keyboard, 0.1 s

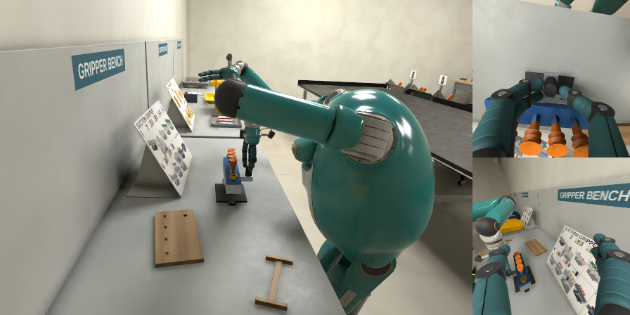R -68 157 1318, -41 13 -90, -91 -3 41, 126, tips 0 -75 146, 12 74 147, -12 74 147. L 69 422 1056, -1 100 -1, 16 0 -99, 23, tips 0 21 144, 12 -19 146, -12 -20 145. Base. Camera 536, 2 35 94, 100 -5 0

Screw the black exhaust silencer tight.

L> a1 r13 s1 z20 middle 0 -1 0
